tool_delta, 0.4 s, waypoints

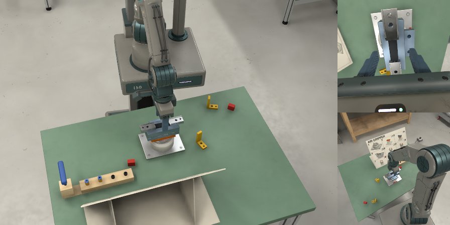R 8 1154 947, 0 100 0, -30 0 96, 62. Base. Camera 1292, 2 76 65, 100 -3 0

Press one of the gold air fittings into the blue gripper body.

R565471471499500550500 B500500500
